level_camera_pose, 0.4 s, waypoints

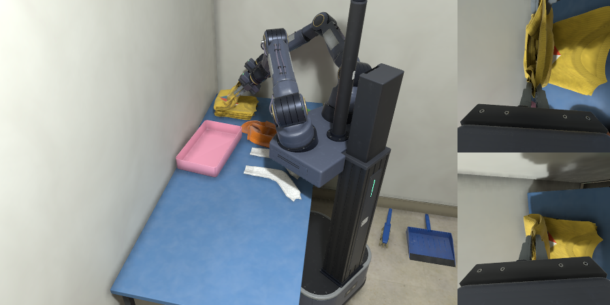R 41 1015 1989, -71 70 8, 69 71 -15, 7. L 11 1017 1851, -67 70 23, 69 71 -15, 7. Base. Camera 1159, -2 60 80, 100 3 0
R510754747429570508569571485007 L503754713433570523569571485007 B500500500

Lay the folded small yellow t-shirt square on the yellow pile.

R517760746427568508567573486006 L509760711431568523567573486006
